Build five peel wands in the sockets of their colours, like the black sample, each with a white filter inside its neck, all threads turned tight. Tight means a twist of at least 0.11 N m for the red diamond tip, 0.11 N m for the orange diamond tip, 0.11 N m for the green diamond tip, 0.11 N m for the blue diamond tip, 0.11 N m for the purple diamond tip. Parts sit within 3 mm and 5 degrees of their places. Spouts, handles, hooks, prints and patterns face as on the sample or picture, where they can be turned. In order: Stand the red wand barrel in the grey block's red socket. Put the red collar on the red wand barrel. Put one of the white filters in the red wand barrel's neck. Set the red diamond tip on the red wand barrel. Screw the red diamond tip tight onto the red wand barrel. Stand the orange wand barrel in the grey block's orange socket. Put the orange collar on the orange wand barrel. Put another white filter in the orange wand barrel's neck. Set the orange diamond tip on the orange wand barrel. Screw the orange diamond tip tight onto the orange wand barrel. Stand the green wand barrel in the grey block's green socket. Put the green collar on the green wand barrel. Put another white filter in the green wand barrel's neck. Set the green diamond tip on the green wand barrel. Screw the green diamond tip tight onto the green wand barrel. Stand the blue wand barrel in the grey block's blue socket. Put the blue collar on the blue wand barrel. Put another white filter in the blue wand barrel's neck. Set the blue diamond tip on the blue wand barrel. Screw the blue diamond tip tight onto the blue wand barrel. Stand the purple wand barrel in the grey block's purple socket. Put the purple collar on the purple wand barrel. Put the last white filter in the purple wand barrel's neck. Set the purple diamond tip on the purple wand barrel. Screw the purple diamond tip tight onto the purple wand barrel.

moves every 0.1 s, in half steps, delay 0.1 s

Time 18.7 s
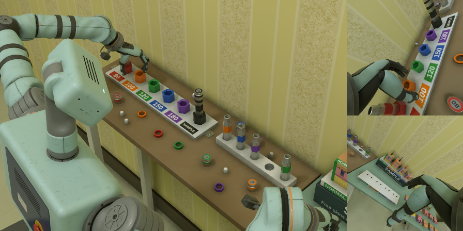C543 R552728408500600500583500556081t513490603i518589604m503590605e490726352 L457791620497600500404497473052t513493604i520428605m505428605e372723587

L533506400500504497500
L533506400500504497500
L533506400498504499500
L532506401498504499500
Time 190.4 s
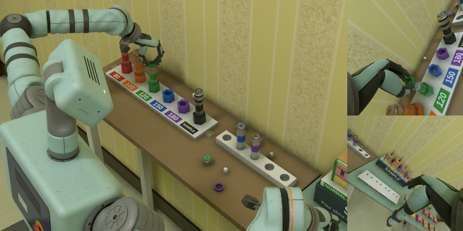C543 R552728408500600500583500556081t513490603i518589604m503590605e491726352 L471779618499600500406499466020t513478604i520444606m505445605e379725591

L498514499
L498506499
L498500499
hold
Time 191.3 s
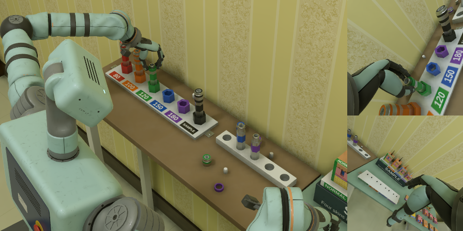C543 R552728407500600500583500556081t513490603i518589604m503590605e491726352 L471783618499600500406500465021t513479604i520444606m505445605e380726591

Lt500502500i500497500m500497500
Lt500503500i500496500m500496500
L498492499500502500500t500507500i500492500m500492500
L498486499500506500500t500505500
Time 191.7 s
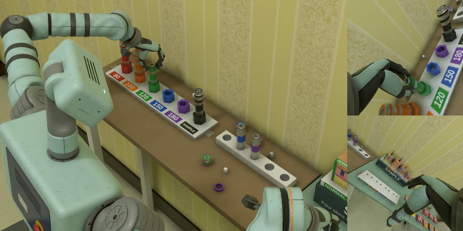C543 R552728408500600500583500556081t513490603i518589604m503590605e491726352 L471783618499600500407499464026t513481605i520441606m505442605e380726591

L498476499501510498500i500496499
L500470497501516498500
L503470492502524501500
L508476486502530501500e510496503
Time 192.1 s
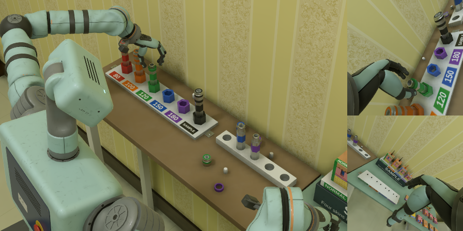C543 R552728408500600500583500556081t513490603i518589604m503590605e491726352 L471779618500600501404500472037t513485605i520435605m505436605e379725591

L515492474503534500500
L525508464503534500500
L537528458503534500500
L547540455503532500500
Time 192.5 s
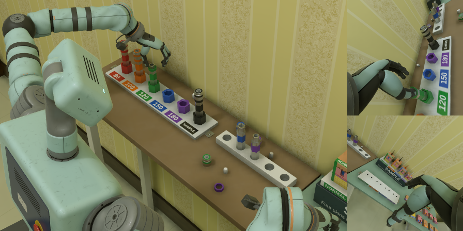C543 R552728407500600500583500556081t513490603i518589604m503590605e491726351 L475778613500600503400500496037t513485605i520435605m505436605e382726592

L555548461503532500500
L560550468501534498500
L565546481501534498500
L565542497504532498500
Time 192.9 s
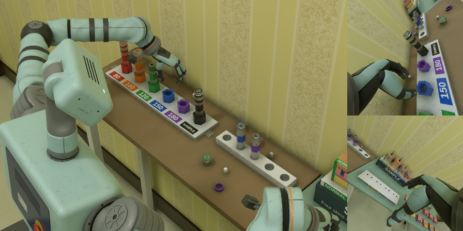C543 R552728408500600500583500556081t513490603i518589604m503590605e491726352 L487788605501600504402500521037t513485605i520435605m505436605e394736595

L558534509504532498500
L546524515502532497500
L530516513502528497500
L519510512503520500500
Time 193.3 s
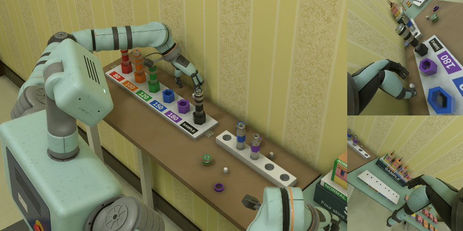C543 R552728408500600500583500556081t513490603i518589604m503590605e490726351 L500797606503600505411500545037t513485605i520435605m505436605e410746595

L510506510503514500500
L505504506501508498500
hold
hold
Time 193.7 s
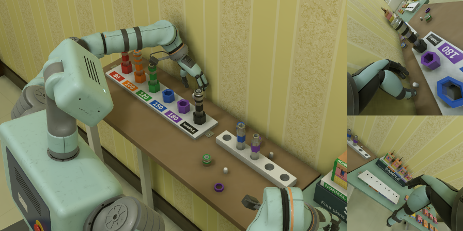C543 R552728407500600500583500556081t513490603i518589604m503590605e490726351 L503799608504600506416500555037t513485605i520435605m505436605e416750594

hold
L497508500t500493500i500505500m500505500
L497518500t500488500i500511500m500511500
L497524500503500500500t500487500i500511500m500512500
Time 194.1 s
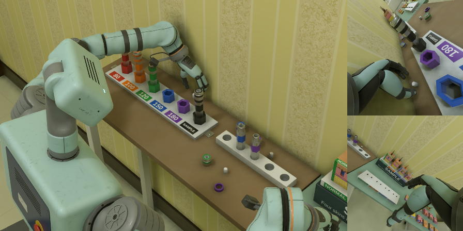C543 R552728407500600500583500556081t513490603i518589604m503590605e490726351 L503801608504600506417500555032t513483605i520437605m505438605e417750594

L497522500t500492500i500511500m500511500
L498518499i500504500m500505500
L498510499t500497500i500504500m500503500
Lt500496499i499501500m500502499
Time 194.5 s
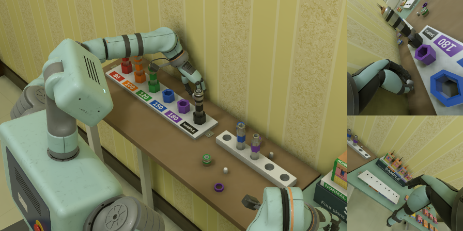C543 R552728408500600500583500556081t513490603i518589604m503590605e490726351 L504806608504600507417500555011t513473605i520448605m505449605e417753593

L498498499t500498500i500502500m500501500
Lt500497499i500501500m500502500
Lt500494498i500503499m500503499
hold
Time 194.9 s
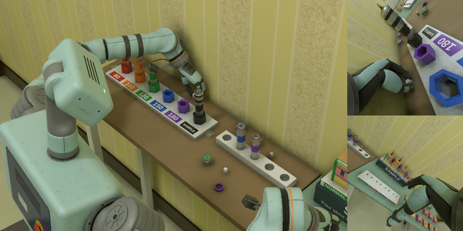C543 R552728407500600500583500556081t513490603i518589604m503590605e490726351 L504806608504600507417500555007t513470604i520450605m505451605e417753593

Lt500496499m500503499
hold
hold
L497490500
